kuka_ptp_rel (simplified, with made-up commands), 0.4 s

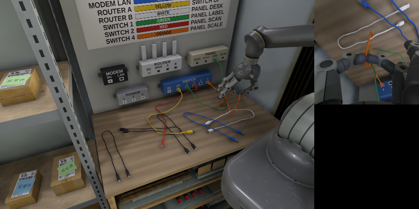R joints 97 71 80 111 -99 83 -65, 454 -343 166, 7 1 -100, 63 77 5, 0, tips 0 -13 158, 30 94 176, 0 7 160, -30 95 176. Torso joints 884. Base. Camera 2 438 711, 68 -44 -59, -56 -82 -4

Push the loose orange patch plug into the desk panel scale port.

PTP_REL {A1 1.53, A2 -2.54, A3 3.48, A4 -0.42, A5 1.73, A6 3.20, A7 6.88}
SET_torso({t1 -0.8})
